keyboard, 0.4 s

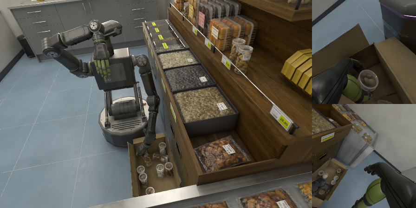R -305 501 892, 0 100 0, 17 0 -99, 96, tips 15 -12 123, 21 106 124, 4 106 125, -13 107 122, -28 104 102. L -201 1284 870, 16 98 15, 93 -19 31, 50, tips 15 -13 125, 25 -79 126, 6 -75 126, -10 -43 57, -22 -42 51. Camera 1419, -5 66 75, 100 8 0

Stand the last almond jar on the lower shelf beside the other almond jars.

L> r8 s3 i8 j2 x15
